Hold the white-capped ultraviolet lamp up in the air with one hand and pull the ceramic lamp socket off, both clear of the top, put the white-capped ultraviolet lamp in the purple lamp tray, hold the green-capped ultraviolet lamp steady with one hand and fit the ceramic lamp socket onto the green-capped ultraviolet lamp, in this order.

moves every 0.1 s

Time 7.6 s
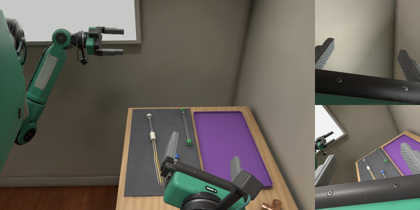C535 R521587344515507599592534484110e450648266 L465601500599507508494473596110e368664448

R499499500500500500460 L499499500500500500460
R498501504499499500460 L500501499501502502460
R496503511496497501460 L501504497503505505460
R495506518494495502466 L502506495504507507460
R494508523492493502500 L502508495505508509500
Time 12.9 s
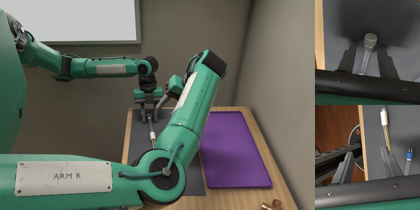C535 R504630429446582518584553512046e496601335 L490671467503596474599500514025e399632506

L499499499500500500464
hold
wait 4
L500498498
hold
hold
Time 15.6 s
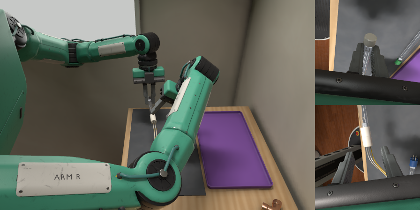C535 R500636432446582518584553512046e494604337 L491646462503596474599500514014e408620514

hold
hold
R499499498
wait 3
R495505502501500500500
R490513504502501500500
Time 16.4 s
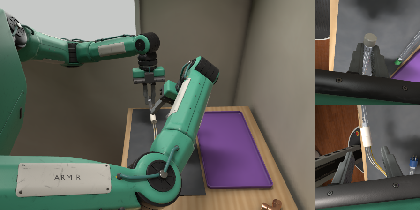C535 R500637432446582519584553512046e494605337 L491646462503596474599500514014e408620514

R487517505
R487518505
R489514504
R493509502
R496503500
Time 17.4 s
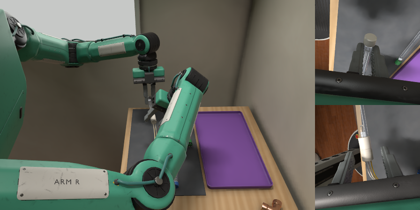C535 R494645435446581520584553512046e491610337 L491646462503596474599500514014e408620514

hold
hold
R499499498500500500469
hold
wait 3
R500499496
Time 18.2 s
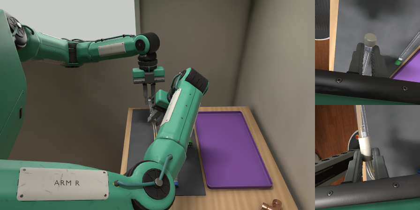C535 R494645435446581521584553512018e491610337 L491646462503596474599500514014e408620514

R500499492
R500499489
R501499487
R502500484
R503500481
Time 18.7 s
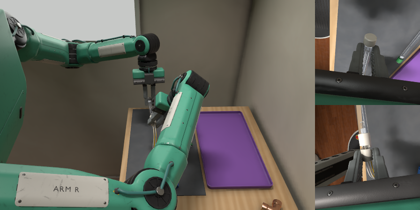C535 R494646431446581521584553512018e492611333 L491646462503596473599500514014e408620513

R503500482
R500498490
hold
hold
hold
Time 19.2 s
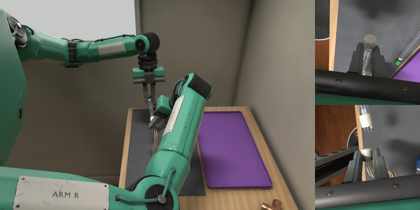C535 R495645427446581521584553512018e493612329 L491646462503596474599500514014e408620514

hold
L507499501500501500500
L517500503499502500500
L530502506498503500500
L541503507497503499500
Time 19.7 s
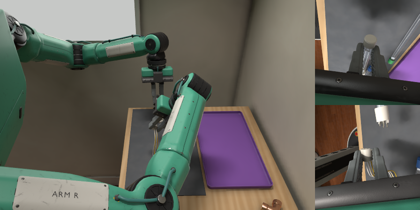C535 R495645427446581521584553512018e493612329 L500647465502596471599501510014e414621512

L547503505497503499500
R499499498 L550504502497504499500
L551505497497504499500
L550505493497504499500
L550506491497504499500
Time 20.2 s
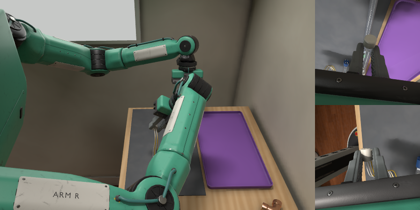C535 R495645427446581521584553512018e493612329 L528650465500594465600501503014e436622500

L550507490497504499500
L548511489497503499500
L543516490497503498500
L531526493
L517532496500501499500
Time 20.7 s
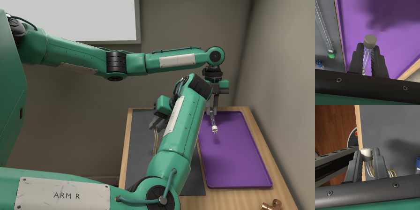C535 R495645427446581521584553512018e493612329 L550660460498591460600501497014e456618485

R498499500 L507531498
L501523499
L499515499
L499510500500500500532
L499504499
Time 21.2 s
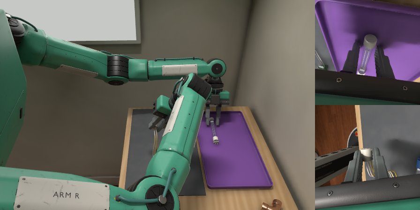C535 R495645427446581521584553512018e493612329 L551671460498591459600500497037e458620481

hold
hold
hold
hold
L498491499
L498481500
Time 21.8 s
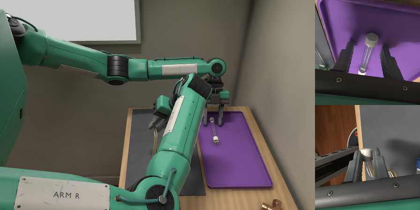C535 R495646427446581521584553512018e493612329 L551668460498591460600500497046e458620481

L495469502501499499500e500491510
L489463506502499500500e494491515
L476471515504498500500e483497523
L464485523506497500500
L459495527506497500500
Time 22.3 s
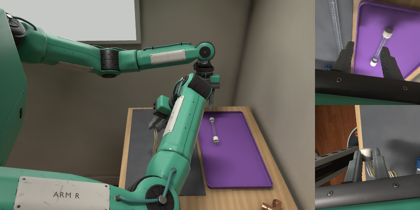C535 R495646427446581521584553512018e493612329 L539656468500594467600500500046e449619492

L461498526506497500500
L467499521505497501500
L474499516504498501500
L483500511503499500500
L489500506502499500500
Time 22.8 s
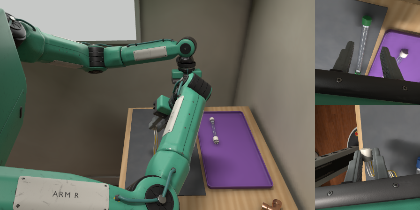C535 R495646427446581521584553512018e493612329 L525656478502597474600499505046e434620503

L494498502
hold
L499499499
hold
L499500499
L499505498
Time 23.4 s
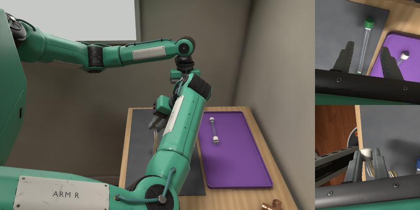C535 R495646427446581521584553512018e493612329 L525656478501597474600500505046e432620504

L499512497
L498520496
L498524496
L498522497
L498518498
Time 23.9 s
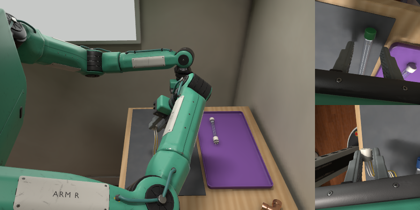C535 R495646427446581521584553512018e493612329 L524668477501597474600500505046e431624502

L499512499
L499508499
hold
hold
L499498499500500500460
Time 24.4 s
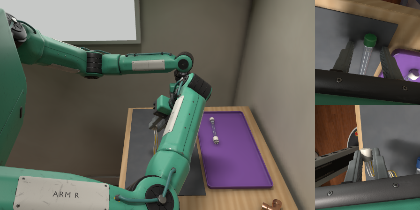C535 R495646427446581521584553512018e493612329 L524671477501597474600500505046e430625501

L499498499500500500460
L500499499500500500460
L500499499500500500480
hold
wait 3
L499491499
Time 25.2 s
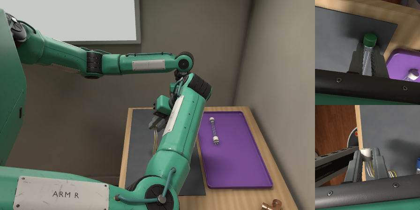C535 R495646427446581521584553512018e493612329 L524671477501597474600500505014e431625501

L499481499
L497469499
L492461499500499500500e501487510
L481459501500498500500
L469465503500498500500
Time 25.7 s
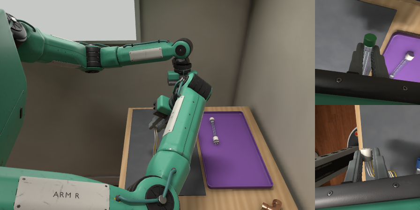C535 R495646427446581521584553512018e493612329 L521655477502597475600500506014e429620506

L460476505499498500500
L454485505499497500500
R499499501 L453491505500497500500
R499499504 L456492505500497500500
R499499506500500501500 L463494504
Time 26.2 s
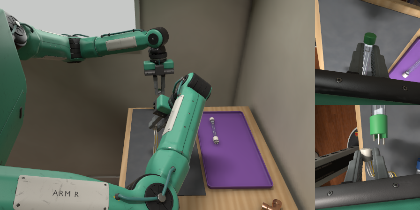C535 R495645428446581521584553512018e493612330 L498647480504597475599498512014e407615517

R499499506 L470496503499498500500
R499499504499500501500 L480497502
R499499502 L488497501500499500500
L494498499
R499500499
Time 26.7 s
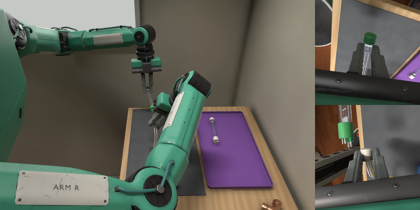C535 R495645431444581520583555512018e492611333 L488646481505597475599498514014e397610521

R499499499
hold
hold
R499496499499500500500 L499499500502500500500
R499492499497500499500 L499499500504500500500
R499489500495500499500 L499499499505500501500
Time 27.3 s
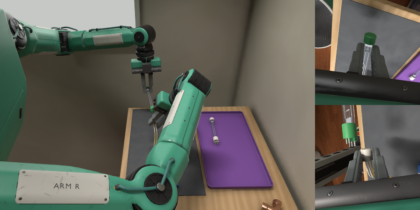C535 R495644431445581518583555510018e493609334 L488646482505597477599498514014e398609521

R499488500494500499500 L499499499505500501500
R499490500495500499500 L499499499504500501500
R499493499 L499499499503500500500
hold
hold
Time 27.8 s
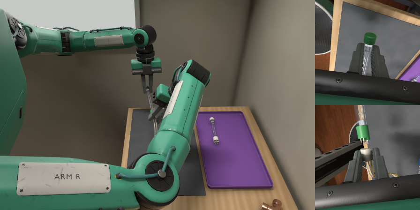C535 R495640431446583513584554507018e494605337 L488646482504599484599499514014e399610521

L499499499
hold
R499499500
R498499501499500500500
R498499502
R498499504
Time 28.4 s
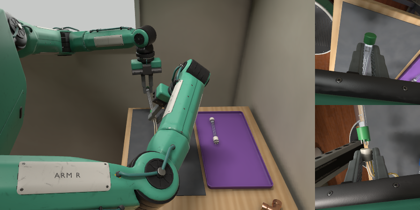C535 R494640432445583512584554506018e493605338 L488646482504599484599498514014e399610521

R498499504
R498500504
R498500504
R498499505
R498499505501501500500
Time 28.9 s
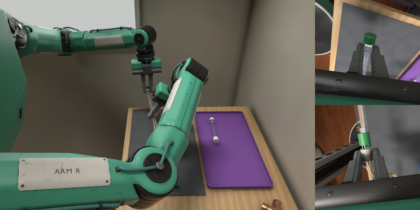C535 R494641434446583511584554506018e493604341 L488646482504599484599499514014e399610521

R498499506502501500500
R497499506503501500500
R497499507504501500500
R497499508504501500500
R497499509504501500500
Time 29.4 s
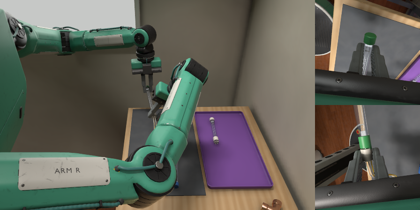C535 R494641436446583514584554507018e492605341 L488646483503599485599499514014e399609521

R496499509 L500499494499501500500
R496499507503501501500
hold
hold
R496498506503501500500
R496498505 L499499492
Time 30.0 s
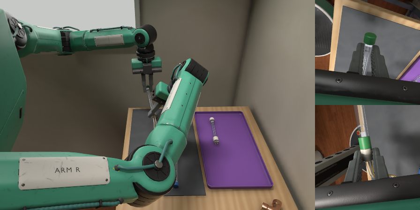C535 R494641437446583515584554507018e492605342 L488646484503599486599499514014e400609521

R497497502502501500500
R498497498500500500500
R498497496499500500500
R499498494499500500500
R499498494499500500500
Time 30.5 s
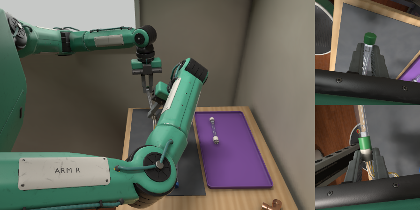C535 R494641436446583513584554506018e492605341 L488646482503599484599499514014e400610520

R500498495499499500500
R500498496
R500499497499500500500
hold
hold
R499499498
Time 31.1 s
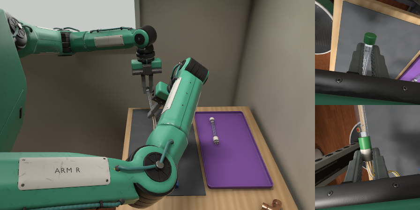C535 R494641435446583512584554506018e493604341 L488646481503599483599499514014e400610520

R499499499500500500538
hold
hold
hold
hold
hold
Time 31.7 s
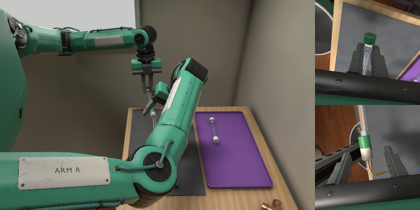C535 R494641435446583512584554506056e492604341 L488646482503599484599499514014e400610520

R503492498
R508485496
R514475493e509477501
R517468489 L500499498
R514466479 L506501498500502500500
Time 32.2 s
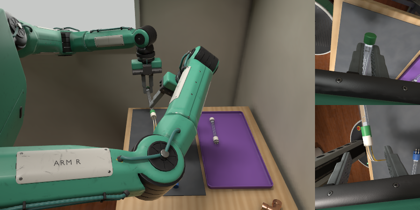C535 R501629432446583512584554506056e496596340 L489646482503599484599499513014e400610520

R507471471e512485476 L515503498501506500500
R503477471e512483473 L526506497503510500500
R501483476 L536509496503513500500
R500489483 L542511497503515500500
R500493490 L544512497504516499500
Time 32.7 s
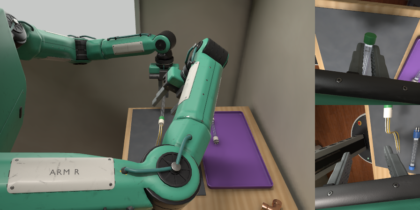C535 R502620420446583512584554506056e501591327 L507651481499599488600500491014e416616513

R499496495 L543516496504515499500
L540521496504514499500
L528526498503511499500
R498499499 L516529499502507499500
L507527499
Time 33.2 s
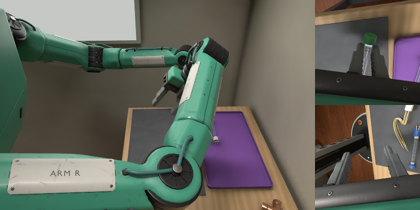C535 R502619419446583512584554506056e501590326 L523665480498600493596500471014e432620504

L501521499
L499514499
L499508499500500500532
L499503499
hold
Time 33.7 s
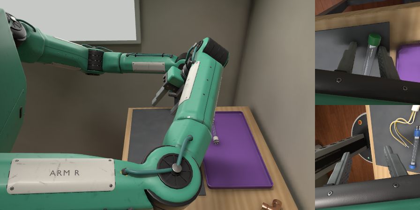C535 R502619419446583512584554506056e501590326 L523671480498600493596500471045e432622502

hold
hold
hold
hold
L499497499
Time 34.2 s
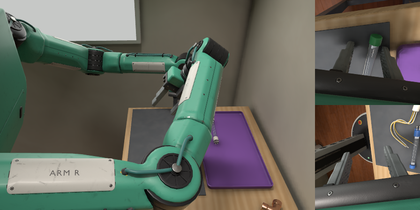C535 R502619419446583512584554506056e501590326 L523671480498600493596500471046e432622502

L499491499
L499482499
L498470499
L497461498e505486507
L494457498
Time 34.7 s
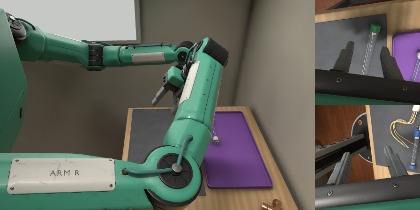C535 R502619419446583512584554506056e501590326 L522657480498600494596500471046e433618505

L491458498e503481511
L491463497e502478512
L492471498e501479511
L495481498e501484508
L497488499e502489505
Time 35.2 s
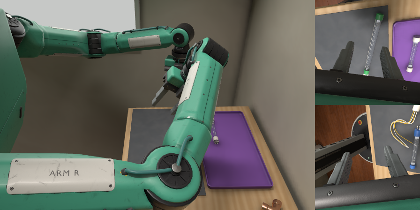C535 R502619419446583512584554506056e501591326 L519642479498600494596500471046e433608511

L498493499e502494502
hold
hold
hold
hold
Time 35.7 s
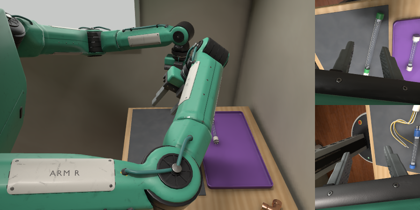C535 R502619419446583512584554506056e501591326 L518641479498600494596500471046e433606512

hold
hold
hold
hold
hold
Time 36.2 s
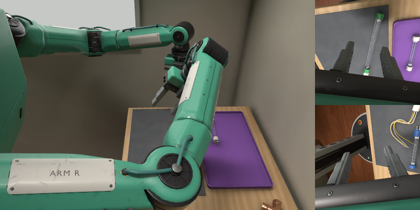C535 R502619419446583512584554506056e501591326 L518641479498600493596500471046e433606512

done
